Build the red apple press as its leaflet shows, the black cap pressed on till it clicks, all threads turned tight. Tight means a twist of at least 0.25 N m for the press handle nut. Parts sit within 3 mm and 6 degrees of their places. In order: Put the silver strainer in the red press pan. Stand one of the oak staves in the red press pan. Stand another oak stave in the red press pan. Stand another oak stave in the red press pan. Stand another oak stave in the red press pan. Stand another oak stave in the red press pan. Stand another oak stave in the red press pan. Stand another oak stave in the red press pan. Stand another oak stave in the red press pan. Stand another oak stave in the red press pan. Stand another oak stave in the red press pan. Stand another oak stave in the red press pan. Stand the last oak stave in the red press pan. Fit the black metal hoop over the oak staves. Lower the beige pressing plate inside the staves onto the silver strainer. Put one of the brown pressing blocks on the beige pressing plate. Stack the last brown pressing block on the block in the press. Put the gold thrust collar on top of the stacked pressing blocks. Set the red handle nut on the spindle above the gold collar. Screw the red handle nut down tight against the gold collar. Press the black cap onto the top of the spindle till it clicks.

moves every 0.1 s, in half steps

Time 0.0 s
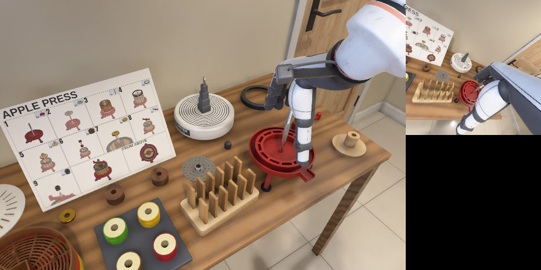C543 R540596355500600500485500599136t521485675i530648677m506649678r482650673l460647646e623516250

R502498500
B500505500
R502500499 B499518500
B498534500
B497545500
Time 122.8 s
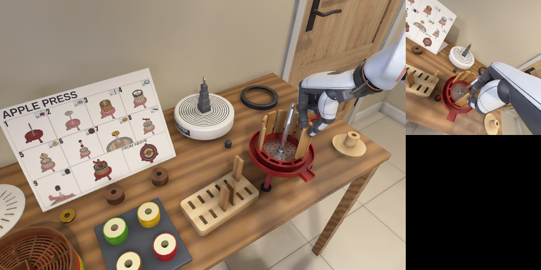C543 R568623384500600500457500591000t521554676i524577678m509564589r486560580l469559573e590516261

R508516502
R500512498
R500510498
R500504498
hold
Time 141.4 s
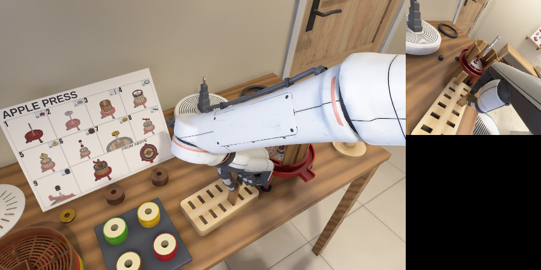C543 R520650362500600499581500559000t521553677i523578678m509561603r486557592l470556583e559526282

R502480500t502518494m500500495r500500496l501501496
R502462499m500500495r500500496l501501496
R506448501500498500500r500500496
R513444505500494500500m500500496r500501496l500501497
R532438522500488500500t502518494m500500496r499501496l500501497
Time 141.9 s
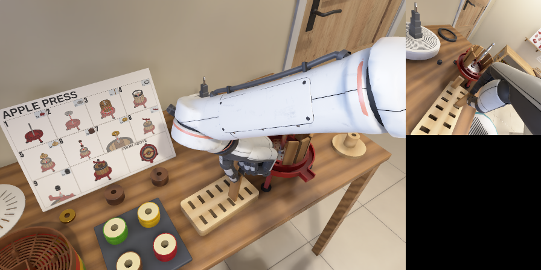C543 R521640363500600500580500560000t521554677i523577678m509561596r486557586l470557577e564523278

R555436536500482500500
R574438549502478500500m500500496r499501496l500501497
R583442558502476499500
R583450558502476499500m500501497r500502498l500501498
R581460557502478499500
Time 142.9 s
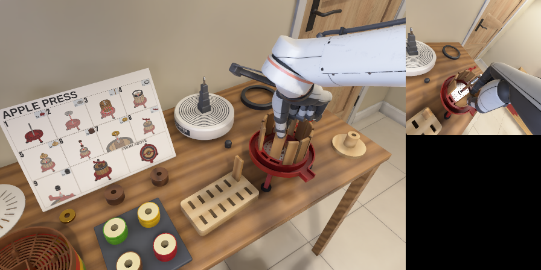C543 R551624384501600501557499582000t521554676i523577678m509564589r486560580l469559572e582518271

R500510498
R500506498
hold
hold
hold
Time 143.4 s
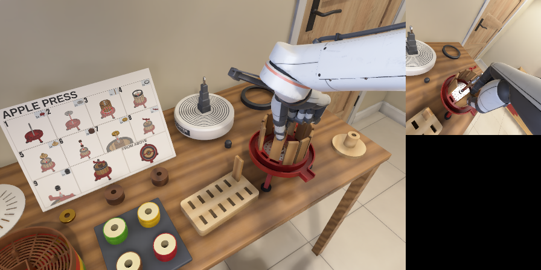C543 R551626384501600502558498582000t521554676i523577678m509564589r486560580l469559572e581518271

R500500498502498499500
R501504496505496495500
R501506496508496494500
R501506496508496494500
R501506496505498495500
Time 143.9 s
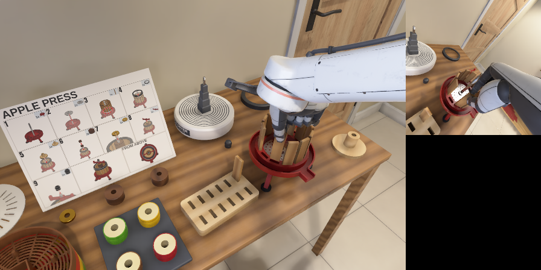C543 R551627384505600507555491583000t521554676i523577678m509564589r486560580l469559572e581518270

R500506498
R500508498
R502510499
R502510499
R502508499
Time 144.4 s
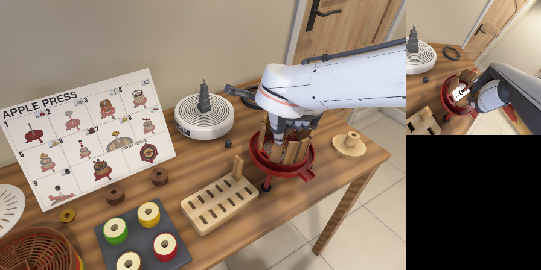C543 R551630384506600507555491583000t521554676i523577678m509564589r486560580l469559572e580518272

R502508499
R502508499
R500510498
R500510498t504518494r499501499
R502510499
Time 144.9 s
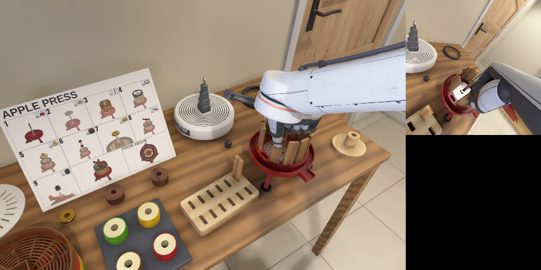C543 R551633384506600507555491583000t521554677i523577678m509564589r486561580l469559572e579518273

R502510499
R502508500
R500504500
hold
R502498499
hold
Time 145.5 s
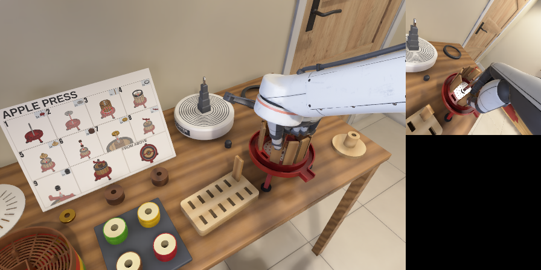C543 R551635384506600507555491583000t521554677i523577678m509564589r485561580l469559572e579519274

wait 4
Rt501509497i501491497
Rt500501500i500499500
Rt500499500i500501500
Rt500499500i500502500
Rt501498500
Rt501498500i500503500
Rt500495500i499506500m500499506r500498505l501498504
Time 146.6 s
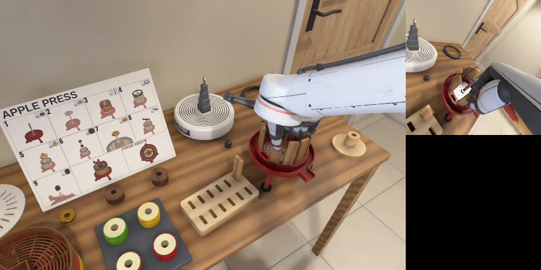C543 R551635384506600507555491583001t522550677i523581678m509564589r485561580l469559572e579519274

Rt500497500i499505500l500498504
Rm499498511r501496506l501497508
Rm499500506r500499507l500499505
R500486498m499502505r500499506l501500504
R500464498m500500503r500501505l501500502
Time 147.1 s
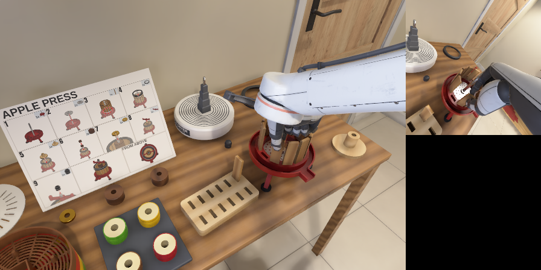C543 R551633384506600508555490583005t521548677i522585678m509563601r486557590l469557581e579519273

R497450497500502500500m500500503r500500503l501500502
R486448497500506500500m500500503r500500503l500500502
R462464497498514501500m500500503l500500502
R431486495495522505500
R411518492495528505500l501499501
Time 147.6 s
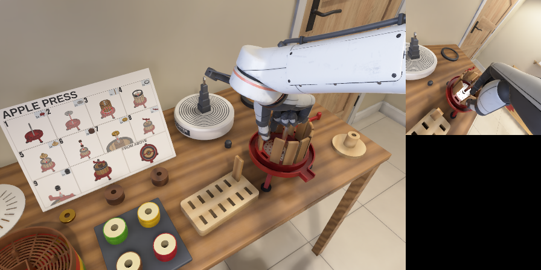C543 R539624383504600505565493576005t521548677i522585678m509562605r486557594l469556584e577519274

R407544493495530505500
R419564494494530507500
R450570496494526507500
R478560497497518505500
R496538499499510504500
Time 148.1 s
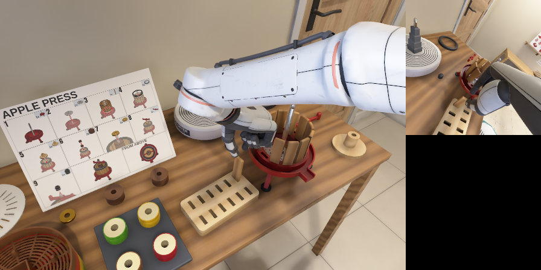C543 R524640382502600501581498559005t521548677i522585678m509562605r486557594l470555584e561528288

R500520498
R502512499
R502506499
R502502499
hold
hold
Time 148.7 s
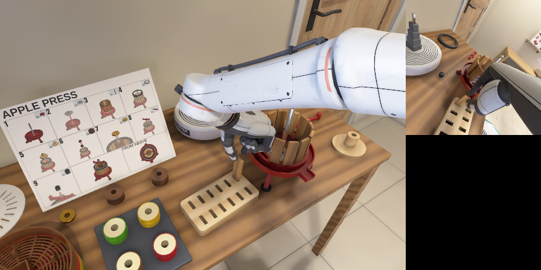C543 R524643382501600501581499558005t521548677i522585678m509562605r486557594l470555584e560529289

hold
R506508501498500501500
R510520502
R508524500
R504520499
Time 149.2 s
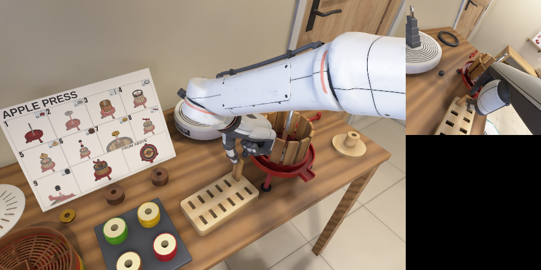C543 R525647382500600499581500558005t521548677i522585678m509562605r486557594l470555584e559530291

R502518499
R502516499
R502510499
hold
hold
Rt500504500i500497500
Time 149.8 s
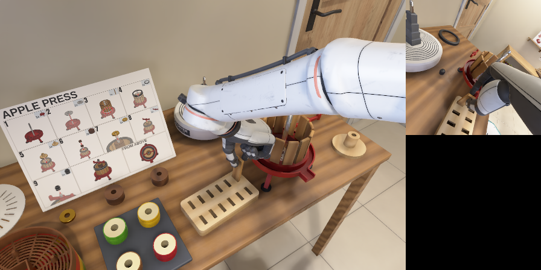C543 R525650382500600500581500558005t521548677i522585678m509562605r486557594l470555584e558531292

Rt500506500i501495500
Rt500506500i501494500
Rt500505500i501494500
Rt500505500i500494500
Rt501506498i501494498m500499499r500500499
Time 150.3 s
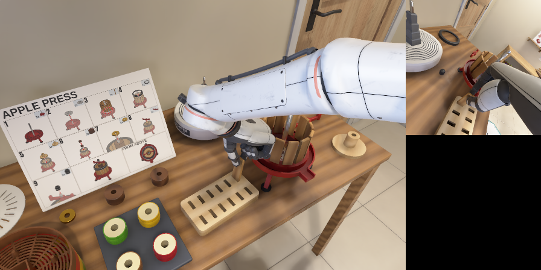C543 R525650382500600500581500558000t521554678i523579679m509562605r486557594l470555584e558531292

Rt501512495i502488495m500499495r500500496l501501497
Rt502518493i503483493l501501496
R502496499m500500495r500500496
R502482499t501518494i503483493m500500495r500500496l501501496
R502464499r500500496
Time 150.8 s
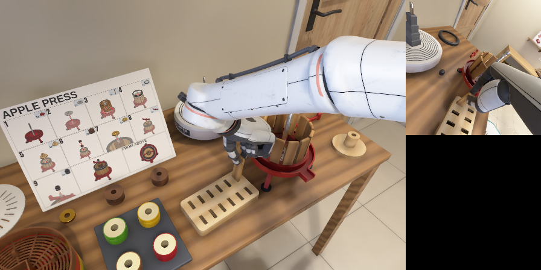C543 R525648382500600500582500558000t521555676i523578678m509562598r486557588l470557579e559531292

R506446500500502500500m500500496r500501496l500501497
R512434501500506500500m500500496r500501496l500501497
R533422510502510499500
R555418520503514497500t502517494m500500496r500501496l500501497
R568426525503516495500
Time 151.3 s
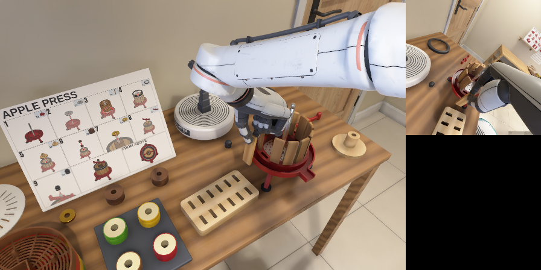C543 R533628386501600502586498551000t521555676i523578678m509562592r486558582l469559574e565526287

R567442527501514494500m500501497r499501497l500501498
R556468522501512496500
R542494514501508496500t503517494m500502498r499502498
R523510506501504496500
R508514502
